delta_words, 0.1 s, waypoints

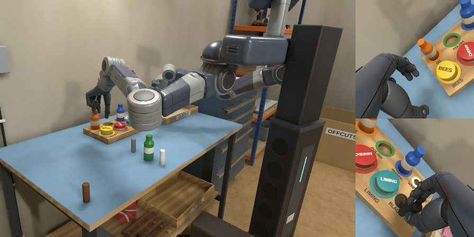R -137 408 1247, 1 100 0, -93 1 36, 12, tips 15 33 124, 24 60 125, 6 61 125, -10 43 56, -22 42 51. L -293 348 994, -1 100 0, 73 1 -68, 56, tips 15 -11 124, 24 -82 125, 7 -82 125, -10 -40 66, -21 -39 60. Base. Camera 501, 2 33 94, 100 -7 0

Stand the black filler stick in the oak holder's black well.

R left 27 down 2 away 5 tipleft 1 close 12t500510497i499495498m500495498r501499501l500500500 L right 0 tipaway 0 open 1t500500500i500500500m500500500r500500500l500500500 B500500500
